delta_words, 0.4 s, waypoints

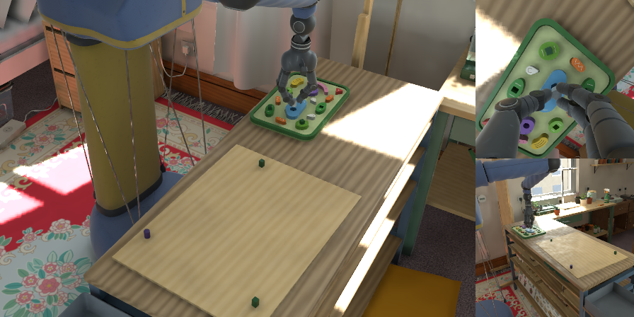R 197 1112 1690, -2 100 0, -100 -2 -5, 6, tips 0 -16 177, 15 12 178, -15 14 178. Base. Camera 1185, 1 63 78, 100 -1 0

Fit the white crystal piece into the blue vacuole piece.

R right 1 down 8 near 1 tipright 1 close 6t500507497i500495498m500496499 B500500500
